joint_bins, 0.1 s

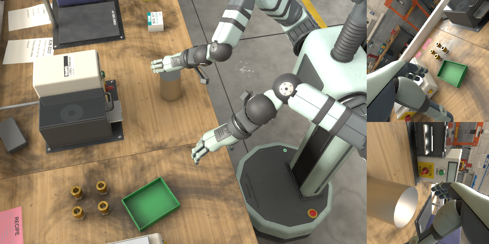R joints 138 6 38 103 70 4 -22, 549 -227 155, -1 -64 -77, 100 0 0, 81, tips 13 -22 97, 18 100 97, 3 101 98, -10 101 95. L joints 151 38 59 98 71 -16 -32, 517 222 294, 0 0 -100, -100 0 0, 81, tips 13 10 103, 18 -89 104, 3 -89 105, -11 -90 102. Torso joints 693. Camera 698 665 1115, -12 -55 -82, -98 21 0

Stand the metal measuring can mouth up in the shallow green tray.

123 127 126 129 127 132 132 255 128 128 128 128 128 128 128 128 128 128 128 128 128 128 128 128 128 128 128 255 128 128 128 128 128 128 128 128 128 128 128 128 128
